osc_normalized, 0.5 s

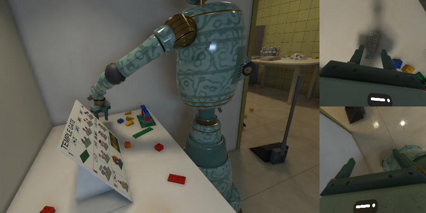R 26 -335 732, -34 -30 -89, -62 78 -3, 110. L 566 332 810, 17 -1 -98, -13 -99 -1, 50. Base. Camera -290 874 1240, 55 -75 -37, -83 -56 -8

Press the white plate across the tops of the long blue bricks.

[0.000, 0.000, 0.000, 0.000, 0.000, 0.000, -1.00, 0.001, 0.017, -0.169, 0.001, 0.000, 0.014, 0.08, 0.000, 0.000, 0.000]
